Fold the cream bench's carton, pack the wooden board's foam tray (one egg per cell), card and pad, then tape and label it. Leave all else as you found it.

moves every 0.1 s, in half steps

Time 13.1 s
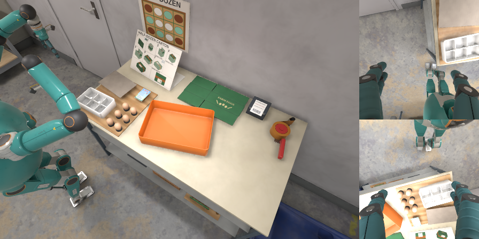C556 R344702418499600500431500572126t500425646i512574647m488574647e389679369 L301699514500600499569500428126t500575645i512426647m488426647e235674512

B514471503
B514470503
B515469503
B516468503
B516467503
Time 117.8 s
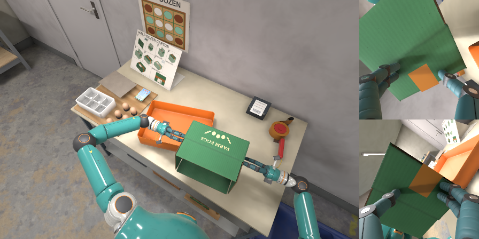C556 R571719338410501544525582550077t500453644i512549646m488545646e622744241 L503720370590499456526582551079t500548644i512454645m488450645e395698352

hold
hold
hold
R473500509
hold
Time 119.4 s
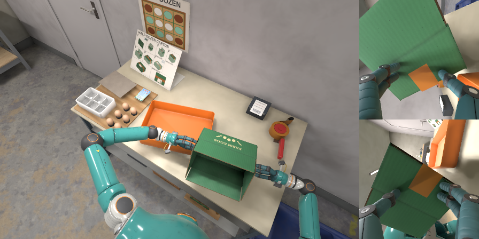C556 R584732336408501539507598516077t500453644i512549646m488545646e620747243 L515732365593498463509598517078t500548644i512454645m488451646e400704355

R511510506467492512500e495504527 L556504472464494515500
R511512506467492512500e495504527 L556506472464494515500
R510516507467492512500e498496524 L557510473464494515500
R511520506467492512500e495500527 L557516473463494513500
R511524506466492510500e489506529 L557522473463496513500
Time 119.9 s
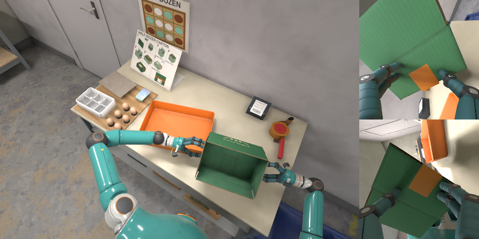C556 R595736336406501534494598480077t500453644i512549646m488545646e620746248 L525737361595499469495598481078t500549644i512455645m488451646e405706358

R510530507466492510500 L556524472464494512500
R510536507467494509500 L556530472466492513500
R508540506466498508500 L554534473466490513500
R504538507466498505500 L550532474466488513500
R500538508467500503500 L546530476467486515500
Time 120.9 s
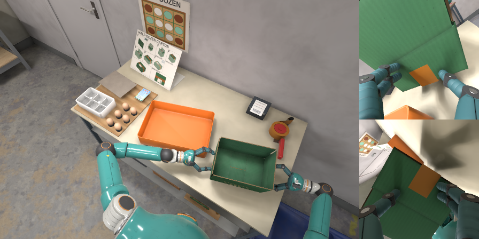C556 R611753335410518540485573434075t500452644i512543646m488545645e622741249 L538755355599514494485574435076t500549644i512455644m488456647e407731356

R481522507489506486500 L530514485488484514500e524642447
R483528505485508481500 L531522487487478518500
R484532504482510478500t500505501i500499500m500497502 L533526488485474522500
R484530504482510478500 L533522488482474522500
R483532505482510478500 L531522489484476521500
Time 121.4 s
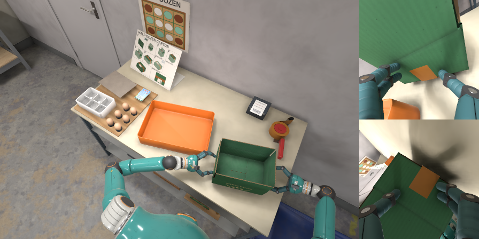C556 R614761335420538546486563424074t500453645i512542646m488545645e625738242 L540762353594533511486564425076t500549645i512455645m488456647e413760342

R480534505485508481500 L528522492485478519500
R477534505489504486500 L526520492488484514500
R474530505 L523518492
R473524504 L521514493
L520508495
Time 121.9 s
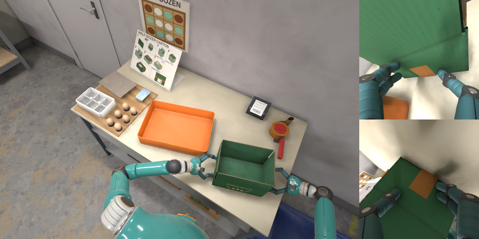C556 R616767335428551548487558419074t500453645i512542646m488544646e625736239 L541768353588545518487558420075t500547644i512454646m488456647e419765340

Lt500496501i500504501m500502500
R470508506 L520504498499496496500
Li500505501
hold
R479506504 L510502502
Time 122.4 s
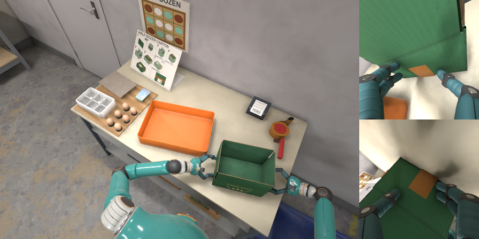C556 R616768335428550548486558420074t500452645i512542646m488543646e625736239 L542769352588545517487557419072t500545644i512453646m488458647e419765340

R499502499t500503501i500502500m500501501 L489500505t500500501i500503500m500498500
R516492493504488490500t500509501i500492501m500492501 L471498511511500495500t500494501i500508500m500505500
R527472491516478474500t500513500i500488500m500488500 L462494512535508497500i500510500
R524454488528468460500t500512500i500488500m500488500 L459490509558518500500t500495500i500505500
R519444488534460451500t500512500i500488500m500488500 L462490509569524500500t500495500i500505500m500505500
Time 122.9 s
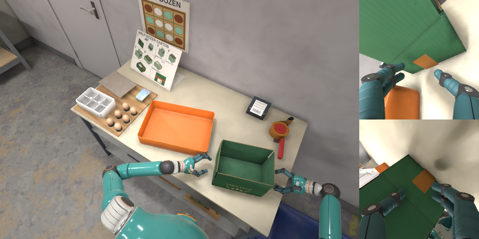C556 R620763333430557543509567426052t500465646i512533647m488534647e626732241 L534767354590539521483575436060t500540645i512463647m488462647e409761339

R514438489537456449500t500512500i500488500m500488500 L462492509574526502500t500495500i500503500m500505500
R513438488537454449500t500502500i500499500m500498500 L463492508575528503500t500498500i500502500m500502500
R513438488537452449500t500506499i500496499m500495499 L463490508575530506500t500495499i500505499m500504499
R514436489535452450500t500502500i500499500m500499500 L464488509573530507500t500499500i500501500m500501500
R514436489534450451500t500505499i500496499m500496499 L466490510572530509500t500496500i500503500m500504500
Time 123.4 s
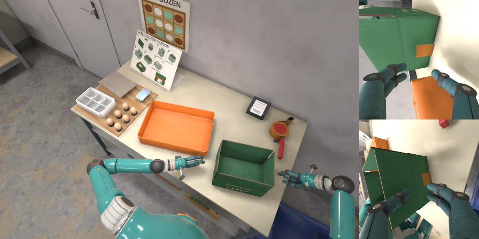C556 R624746329445574538568567469032t500475645i512524646m488524646e629722240 L524764357594527519471596507050t500534645i512467646m488467646e394745341

R513434488532450450500t500502500i500498500m500498500e506456494 L466490510572532509500t500501501i500499501m500500501
R514434486531450451500t500502500 L466488510572534509500m500499500
R514434486529448453500t500505499i500497499m500497499 L466490510570534510500i500499500
R514434486529446453500t500501500i500500501m500499500 L466490510569536512500
R514432486528446451500t500503499i500497499m500497499 L466488510569536512500
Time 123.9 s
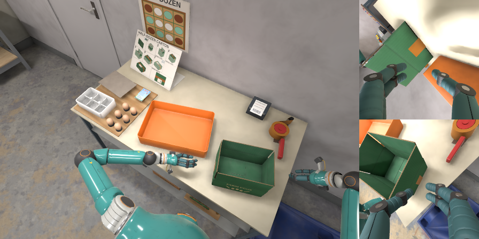C556 R629726325465585540592523531025t500479645i512522646m488521646e630711238 L513761359596527505479559578051t500535646i512467647m488467647e387724344

R514430486528446451500t500499500i500501500m500501500 L466488510568538510500
R516430485527446450500t500499501i500500501m500500501 L466488510568540510500
R516428485527446450500i500500501 L466488510566542512500
R516428485524446450500 L467488512565544513500
R517426483523446448500 L467488512563544511500
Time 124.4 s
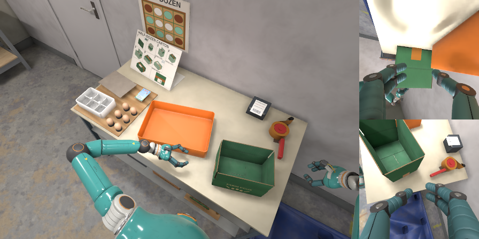C556 R633709321482586547568476569026t500478646i512521647m488521647e630703235 L505758361592538490509505599051t500535646i512467647m488466647e386707345

R517424483523444448500 L466488510563546511500
R517424483523446448500 L467486509561548511500
R517424483521448447500 L467486509559550513500
R519422482518448444500 L467486512559552513500
R519416479518450444500 L467486512556554513500
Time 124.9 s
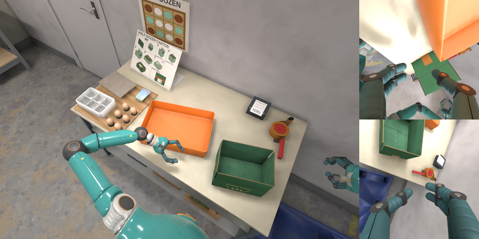C556 R639685316499579561498439579026t500478646i512521647m488521647e629696233 L494755364576560476558452566051t500535646i512467647m488466647e386700344

R513420476517450442500 L467486509553556515500
R506430472514452440500 L469486508552556517500
R501446469509452439500 L469486508550558518500
R491462467503452439500 L469486508549560520500
R482478467499452438500 L467486509545562521500
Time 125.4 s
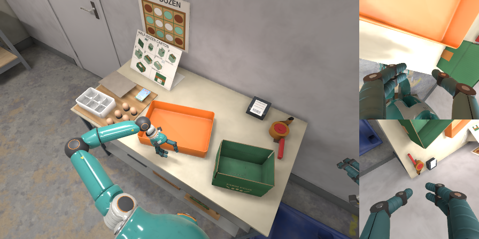C556 R639669308511570571432453557026t500478646i512521647m488521647e628691228 L484752367550583475585448497051t500535646i512467647m488466647e389697346

R474492467494452439500 L469486508542562524500
R467502471492452439500e497508467 L469486508540562525500
R461508479489452439500e498510474 L470488506537564531500
R454512486487450440500e502514493 L470488506535564533500
R449516493486450442500e502512496 L470488506530564535500
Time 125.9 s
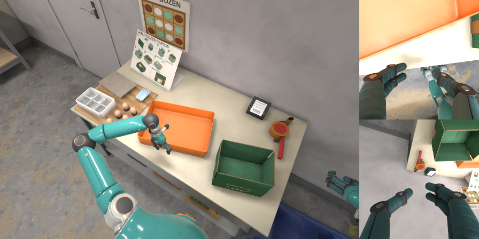C556 R629670302518568571402507517026t500478646i512521647m488521647e627694221 L474749369513599489572483433051t500535646i512467647m488466647e395696351

R445520500484450443500e496496484 L470490504527564537500
R440520504483450444500 L470490504527564540500
R438520507482448443500 L476492504520550533500
R439522511482448443500 L489496503509524519500
R443520513482448446500
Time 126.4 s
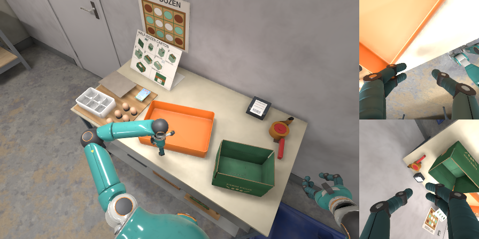C556 R613676304521569569424556468026t500478646i512521647m488521647e626691218 L468746370485599507539512409051t500535646i512467647m488466647e403696356

R446520513482448446500
R445520511480448444500
R445520511480448444500
R456516509486458456500
R477510505492478477500
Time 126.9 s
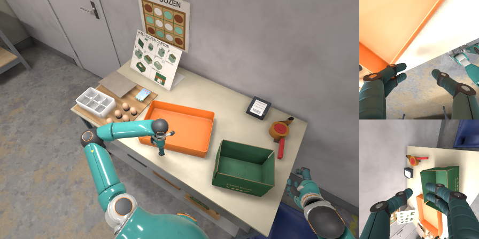C556 R600681307525569568476572435026t500478646i512521647m488521647e618675209 L467746370485599506539512409051t500535646i512467647m488466647e403696356

hold
hold
hold
hold
hold
B500502500
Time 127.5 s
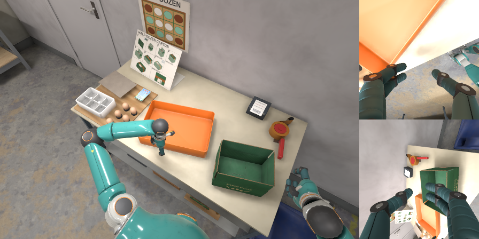C556 R600681307524569568477572434026t500478646i512521647m488521647e617674208 L468746370485599506540512409051t500535646i512467647m488466647e403696356

B501505500
B502508500
B502512499
B503516499
B503520499
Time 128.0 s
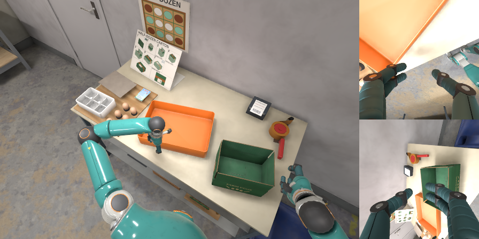C556 R595681310524569568477572435026t500478646i512521647m488521647e612674211 L463746374485599506539512409051t500535646i512467647m488466647e399696359

B504523499
B505526499
B505528499
B505530499
B506533499
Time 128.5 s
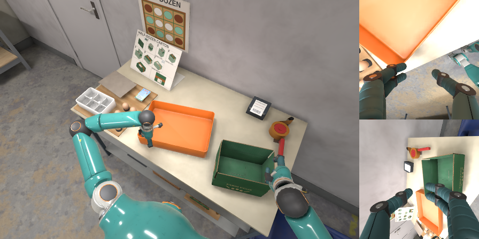C556 R582681319524569568477572435026t500478646i512521647m488521647e600674219 L451746383485599506539512409051t500535646i512467647m488466647e387696368

B506535499
B506536499
B507537499
B507538499
B507538498
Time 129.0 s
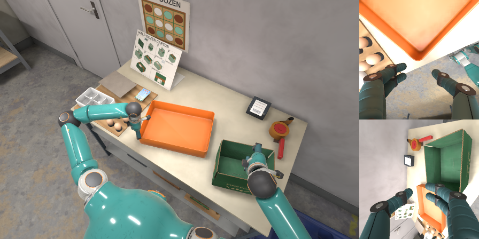C556 R566681331525569568477572435026t500478646i512521647m488521647e584674231 L434746396485599506539512409051t500535646i512467647m488466647e371696381

B507538498
B506537499
B506536499
B506535499
B506534499
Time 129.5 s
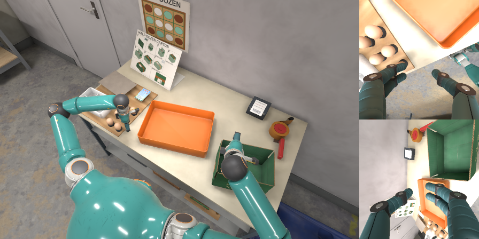C556 R549681342525569568476572435026t500478646i512521647m488521647e567674242 L418746408485599506538512408051t500535646i512467647m488466647e355696393

B506532499
B506530499
L501500499 B505528499
B504525499
B504521499
